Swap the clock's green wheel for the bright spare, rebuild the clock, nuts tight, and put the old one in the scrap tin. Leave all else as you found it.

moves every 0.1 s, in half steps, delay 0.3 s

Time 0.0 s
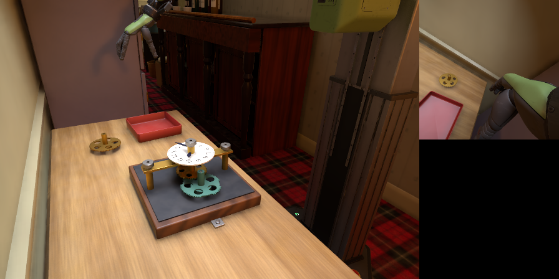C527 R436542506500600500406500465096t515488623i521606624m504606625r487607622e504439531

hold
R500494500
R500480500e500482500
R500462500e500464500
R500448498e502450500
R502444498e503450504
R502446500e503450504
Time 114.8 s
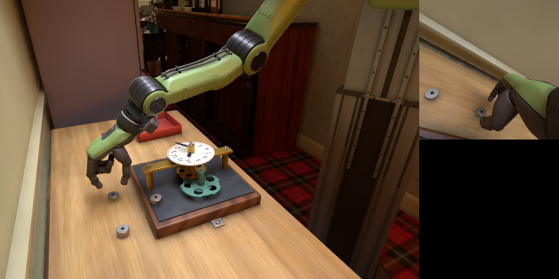C527 R442592384500600500403500476024t515520624i515574625m506544574r490540566e522527435

Rt500486502i500514502
Rt500477501i500526500
Rt501477499i501525497
Rt501483497i501517496
Rt500489497
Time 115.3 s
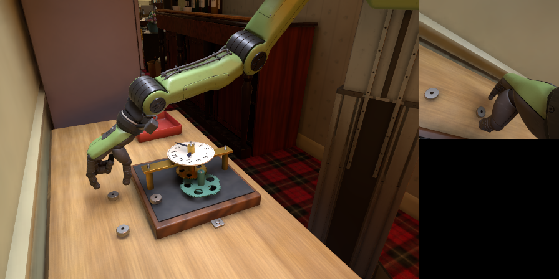C527 R442592384500600500403500476037t515511626i515584627m506544574r490540566e522527435

hold
hold
hold
hold
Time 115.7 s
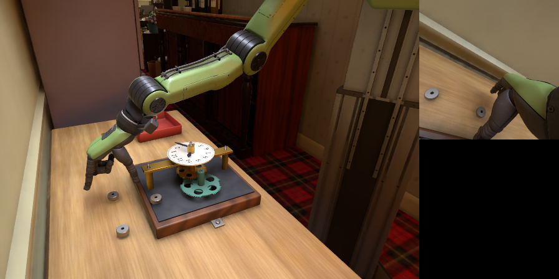C527 R442592384500600500403500476068t515490623i516601625m506544574r490540566e522527435

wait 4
R502490500498502500500t500504501i499499500
R506480501t500515501i499491500
R512466504500504500500t500516499i499490500
R518456504500504500500t500514496
R518446504500506500500t500511490i500491490
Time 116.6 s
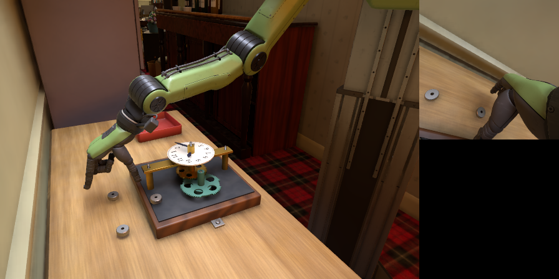C527 R442591384500600500403500477067t515490623i515599626m506544574r490540566e522528435

R520442505500506500500t501512484i501489484
R522440505500506500500t501511486i501489483
R526442505500506500500t501511491i501491490
R531444506t501510497i502490496
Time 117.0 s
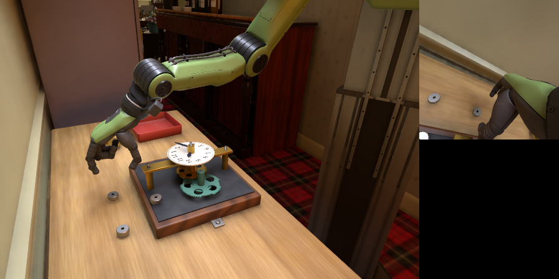C527 R445581385500600499402500480040t515509618i515585621m506544574r490540566e524530440

R539452509502504498500t500502499i500497499m500500499
R547462510500502498500t500503499i500497498m500500498r500500498
R555474511500498500500t500499500i500497500m499500500r500499500
R561486514500494500500t500501501m500500501r500500501
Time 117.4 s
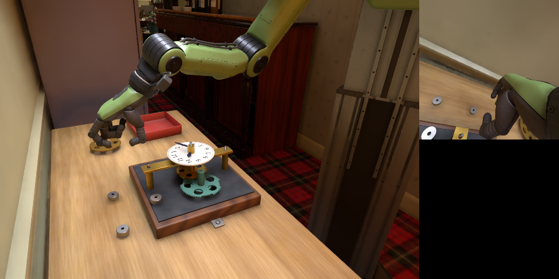C527 R451569386499600499401499483020t517523606i517572608m506544574r490540566e525531445

R563496514500494500500t501501501i500500501r500500501
R565500514500492498500t500503499i500498499m500500499
R565502514500490498500t500502499i500499500m500499500
R565502514500490498500i500497499m500500499
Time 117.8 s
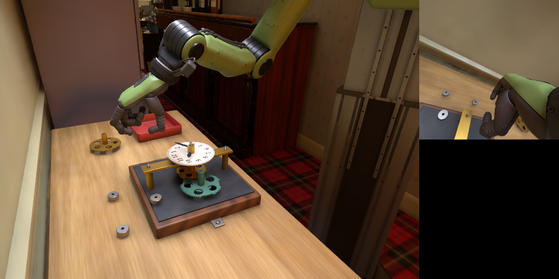C527 R462564389499600500402499482019t517523607i517569607m506544574r490540566e530533451

R563504514500488498500t500500501i500500501m500500501
R563504514500488500500t500502500i500498500m500501500r500500499
R561508512500486500500t501500501i500501501m500500501r499500500
R547520508500486500500r500500501
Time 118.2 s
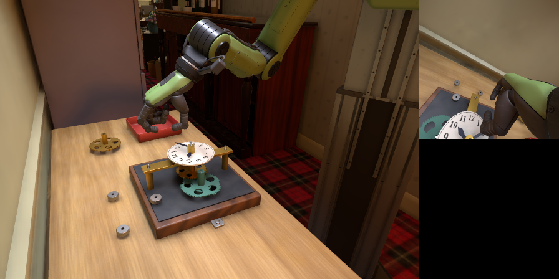C527 R475565393500600500403500476016t517525606i517568607m506543574r490540566e537536459

R530534506500488498500t500499500r500500501
R514542502500492498500
R504542499500492500500
R500538498500494500500
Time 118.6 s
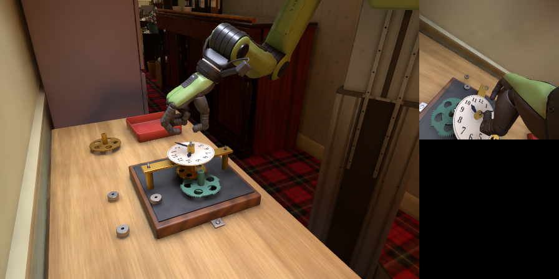C527 R486567395499600500406499466016t518525607i517568608m506543574r490540566e545538465

R500532500500496500500
R500518500500498500500
hold
hold
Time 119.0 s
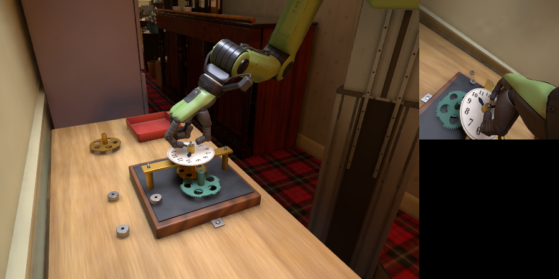C527 R487576395500600500408500462016t517525606i517569608m506543575r490540567e549539467

hold
Rt500505500i500495500
hold
Ri501495500
Ri501495500
Ri501495500
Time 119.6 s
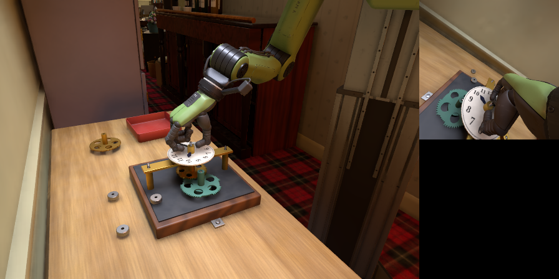C527 R487577395500600500408500461013t517527606i517567608m506543574r490540567e550539467

Rt500501500i500495500
Rt500503500i500495500
Ri500499500
Rt501501499i501498498m500500499r500500499
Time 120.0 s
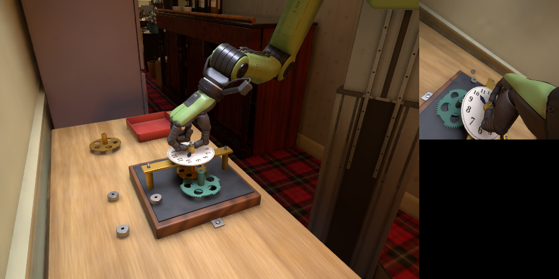C527 R487577395500600500408500461007t517530606i518561608m506543574r490540567e550539467

Rt501503498i501496497m500500497r500500497
Ri501495497
Rt500504498m500500497r500500497
R500492500i501495498m500500497r500500497
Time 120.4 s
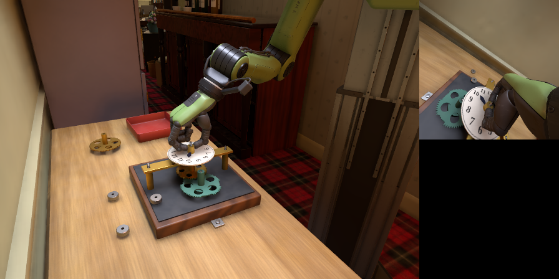C527 R487577395500600500408500461005t517531606i519559608m506543574r490540566e550539467

R500480500500502500500m500500497r500500497
R498466500500506500500m500500497r500500497
R496458499500508500500m500500497r500500497
R485464504500512500500
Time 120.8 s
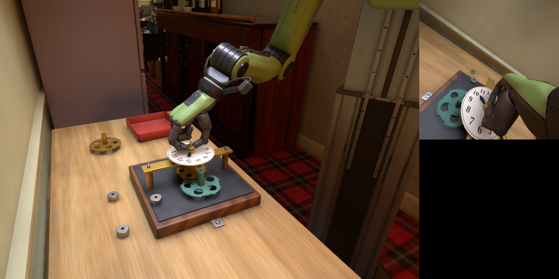C527 R487576396500600500408500461004t518533606i519559608m506543570r490540562e550539467

R470482510500516500500m500500497r500501497
R450500516500522500500
R430516523500526500500m500500497
R416526528500530500500m500501498r500501499
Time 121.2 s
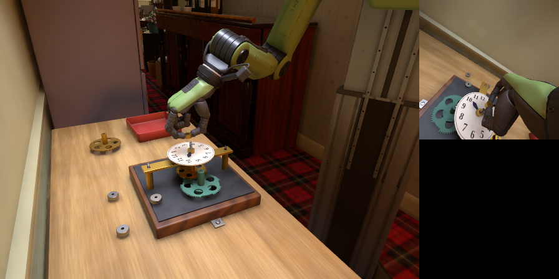C527 R485569396500600500405500468003t518533606i519559608m506544567r490540559e546538467

R407530533502530500500
R407530531502528500500
R416528530500524500500m500501499r500501499
R434530524500516502500
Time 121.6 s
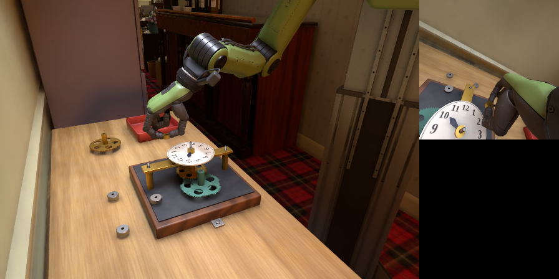C527 R470573401500600500401500487004t518533606i519559608m506544564r490542557e538536465

R458538517
R479548509500496502500
R491556505500490502500
R498558504500488500500
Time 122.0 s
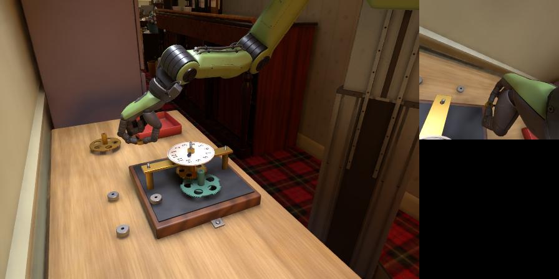C527 R455579406500600500400500501004t518533606i519559608m506545563r490543556e530532461

R500556502500488500500
R500546500500490500500
R502532500500492500500
R502518500
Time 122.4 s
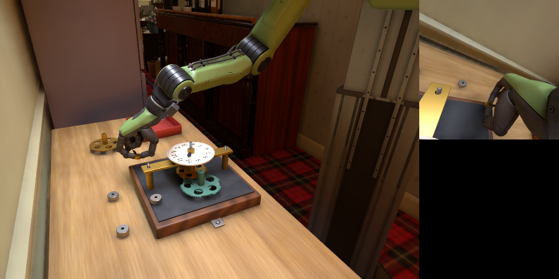C527 R453591407500600500400500495004t518533606i519559608m506545562r490543556e531533460

hold
hold
Rt499502499i500495498
R500502500t500501500i500498500
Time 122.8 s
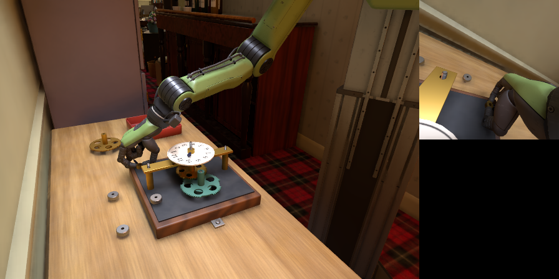C527 R453597407500600500400500490004t518533606i519559608m506545562r490543556e532534458

Rt500499500i500501500
Rt500498500i500502500
Rt500496501i500504500
Rt500495501i500505500
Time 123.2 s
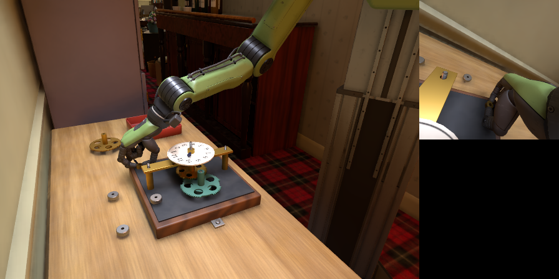C527 R453597406500600500400500490005t518533606i518559608m506545562r490543556e532534458

Rt499492501i499510501m500499505r500498504
Rt499492501i498510500m500498507r500499505
Rt499493500i498508500m500499508r500500507
Ri499502500m500500506r500499506
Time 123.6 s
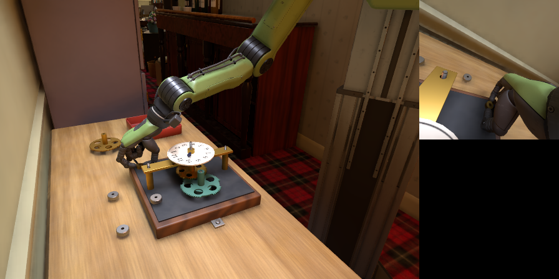C527 R453597406500600500400500490010t518529607i519563607m506545563r490543556e532534458

Ri500498500m500500505r500499505
hold
Ri500498500
Rt500499500i500499500
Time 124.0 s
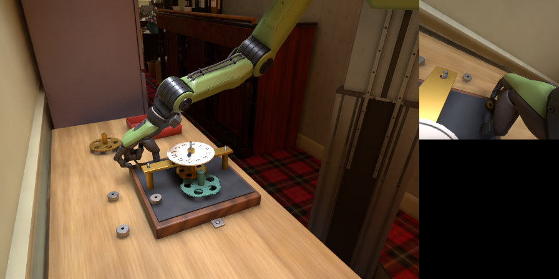C527 R453597406500600500400500490021t517522606i517572608m506544571r490541564e532534458

Rt500501500
R500498500i500498500
R500488500500502502500t500504499i501496498m500500498r500500498
R500474500500504502500m500500497r500500497
R500460502500508500500t501504499i501496498m500500497
R500452500500510500500t500501501i499502501m500500502r500499502
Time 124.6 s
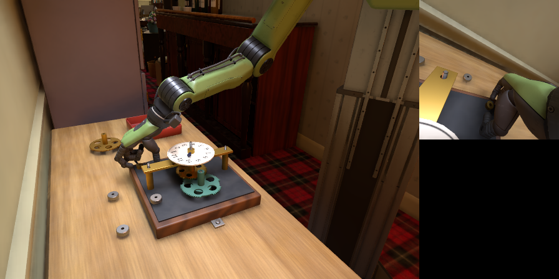C527 R453597406500600500400500490019t517523606i517569608m506543574r490541565e532534458

R500446500500512500500i499503502
R500446500500512500500t500499501
R506448499500510500500
R515452494500506500500
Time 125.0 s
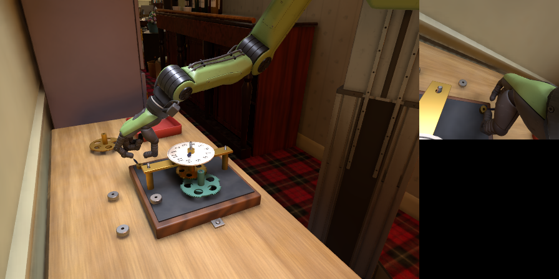C527 R453588406500600500400500496014t517526606i517566607m506543572r490540564e531533460

R532464488500498500500
R551476482500488500500
R571484477500478498500
R586486473500472498500
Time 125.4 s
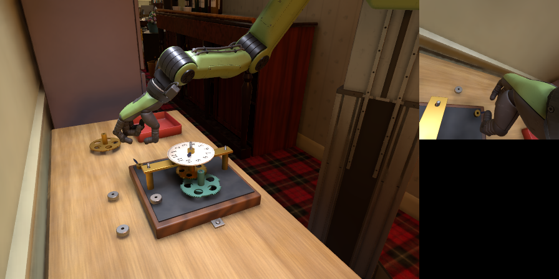C527 R455578406500600500400500502015t517525606i517568608m506543574r490540566e529532462

R593486469500468500500
R591488467500466500500
R580492470500470500500
R566498476500474498500
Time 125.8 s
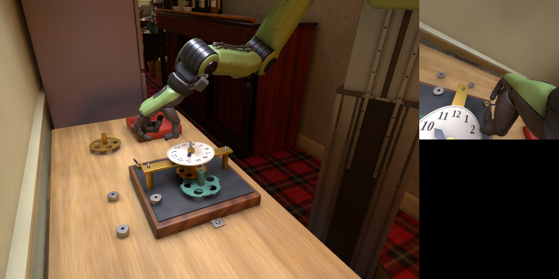C527 R470574402500600500401500486016t517525606i517568608m506543574r490540566e536535465

R544514483500480500500
R526528489500486500500
R513534494500492498500
R504530497500494498500
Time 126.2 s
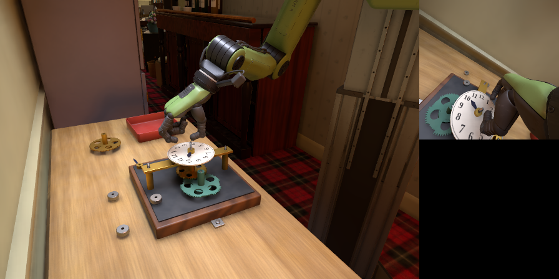C527 R485573396500600500406500466016t517525606i517568608m506543574r490540566e546538467

R502518498
hold
hold
R500502500500500500500
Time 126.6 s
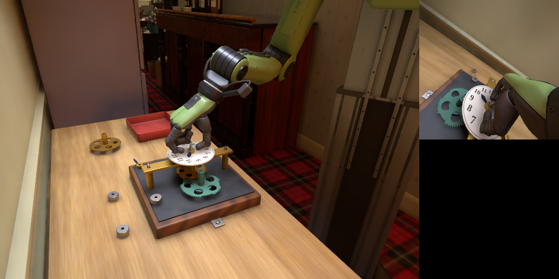C527 R487579396500600500408500460016t517525606i517568608m506543574r490540566e550539467

hold
R498502500
hold
Ri500501501
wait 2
Rt500505500i500496501
hold
Ri500495500
Ri500495500
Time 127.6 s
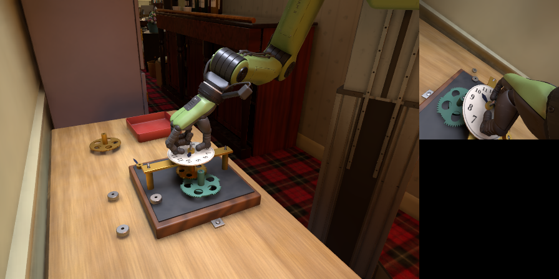C527 R487579395500600500408500460015t517525606i517568607m506543574r490540566e550539467

Rt500502500i500495500
Rt500499500
Rt500497500i500496501
Ri500495501
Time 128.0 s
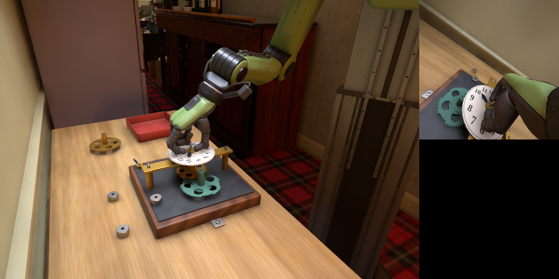C527 R487579395500600500408500460008t517530606i518563607m506543574r490540566e550539467

hold
Rt500501500i500500499
Rt501504499i501498498m500500499r500501499
Rt501506498i501497497m500500497r500500497
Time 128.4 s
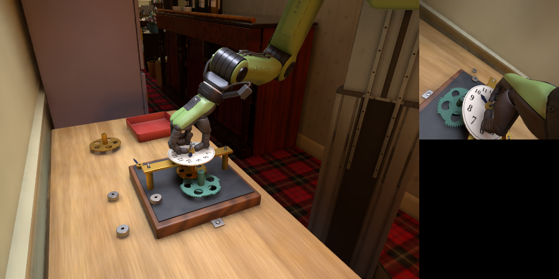C527 R487579395500600500408500460008t517528606i518558608m506543574r490540566e550539467

hold
Ri500495499m500500497r500500497
Rm500500497r500500497
Rm500500497
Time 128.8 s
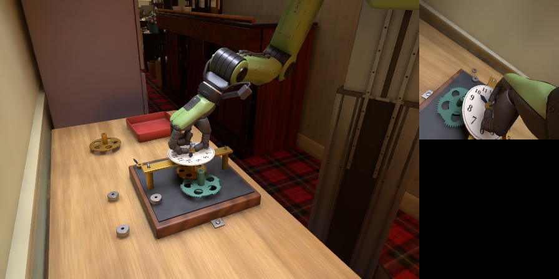C527 R487579395500600500408500460005t518531606i519558607m506544573r490540565e550539467

R498494500500502500500m500500497r500500497
R500482500500504500500
R498466500500506500500i501494497m500500497r500501497
R500454500500506500500
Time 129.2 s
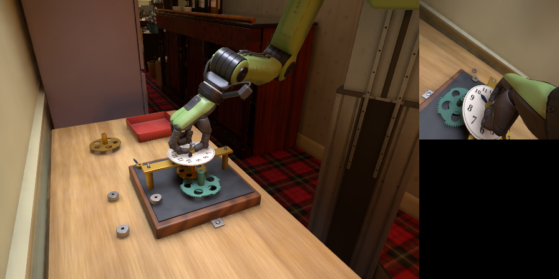C527 R487579395500600500408500460004t518532606i518558608m506544569r490540561e550539467

R494452499500508500500
R484462502500512500500t499502499m500501497r500501499
R465482504500514500500
R445504503500516500500
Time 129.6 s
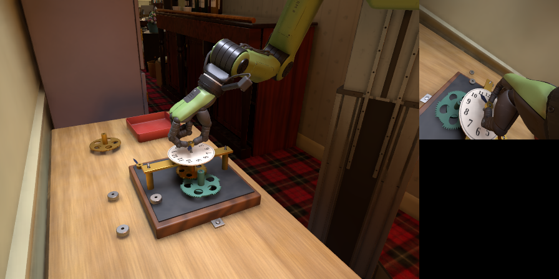C527 R487573396500600500407500463004t518532606i518558608m507544566r490541558e548539467

R427520507500520500500r500501499
R410528507500522500500
R408530508500520500500
R414530509500518500500
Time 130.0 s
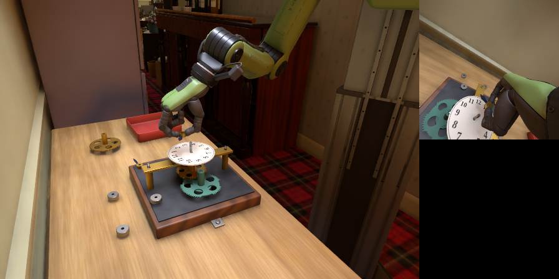C527 R481569396500600500404500472005t518532607i518558608m507545563r490542557e543538465

R434534508
R459544507500502502500
R481554506500494502500
R494558503500490502500
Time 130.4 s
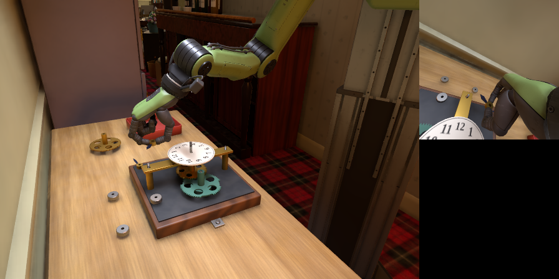C527 R463575397501600500401501487005t518532607i518558608m507545563r490543556e534535459

R500560500500490500500
R500558500500490500500
R500548500500492500500
R500534500500494500500
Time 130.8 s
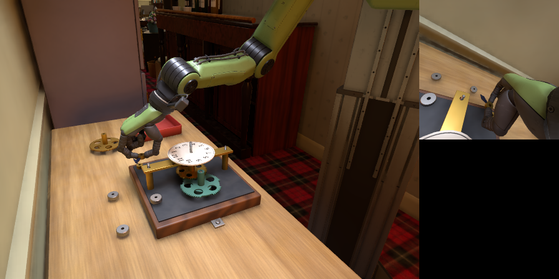C527 R457586398500600500401500485005t518532607i518558608m507545563r490543556e532534456

R502518500
R500506500
hold
hold
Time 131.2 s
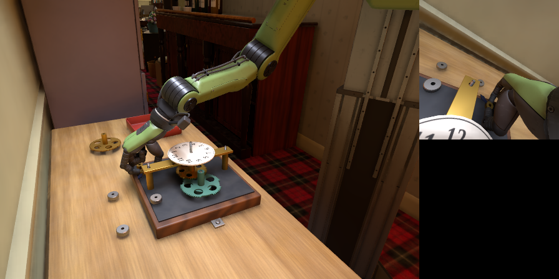C527 R457596398500600500402500479005t518532607i518558608m507545563r490543556e534535454

Rt499501499i501495498
Rt500500499i501498499
Rt500499500i500501500
Rt500498500i499502500
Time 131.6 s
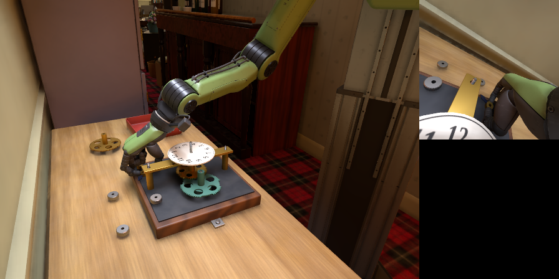C527 R457597398500600500402500479005t518532607i518558608m507545563r490543556e534535454

R500502500t500496500i499504500
Rt500495500i499505500
Rt499493500i498511500m500499505r500498504
Rt499493500i499511500m500498507r500499505
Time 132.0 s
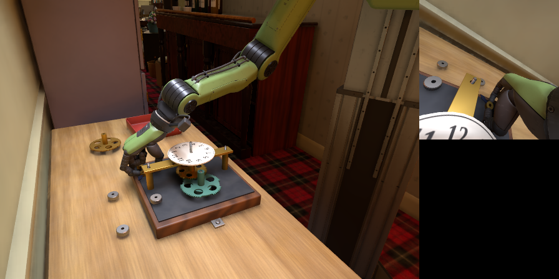C527 R457597398500600500402500479007t518530607i518559608m507545563r490543556e534535454

Ri499510500m500499509r500500506
Ri500502500r500499506
Ri500498500m500501504r500499505
Rt500499500
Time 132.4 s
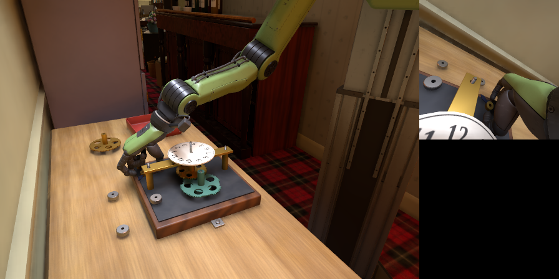C527 R457597398500600500402500479019t517523606i517570608m507543568r490541560e534535454

Ri500498500
Rt500501500i500499500m500500501
Rt500501500
hold
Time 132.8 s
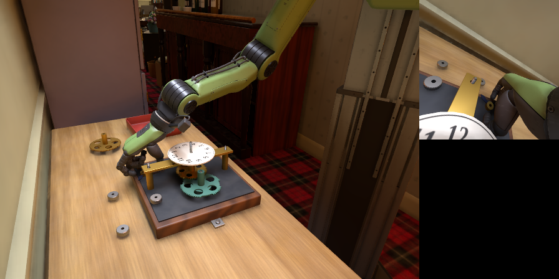C527 R457597398500600500402500479020t517521606i517569608m507544574r490541566e534535454

Rt500501500
hold
Rt500501500
hold
Rt500501500
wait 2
R500496500
R500482500e502484502
R502464500t500501500e502466502
R500450500e501454504
R502446500e499454504
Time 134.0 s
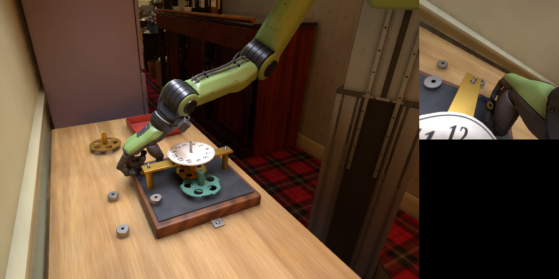C527 R457597398500600500402500479018t517524606i517569607m507544574r490541566e534535454

R500448500t501501500e499454504
R500456500e500454500
R500470500e501456496
hold
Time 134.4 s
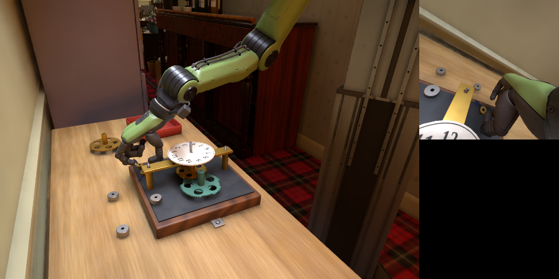C527 R457588398500600500402500479017t516524606i517569607m507544574r490541566e534527454

hold
R500502500
hold
hold
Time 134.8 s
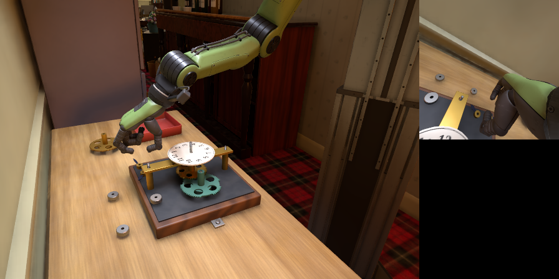C527 R457581398500600500402500479016t517525606i517569607m507544574r490541566e534519454

hold
Rt500497505i500504507m499500505
Rt500487514i501516516m498506525
Rt499473518i504529517m498532546
Rt500468512i504530509m497557544
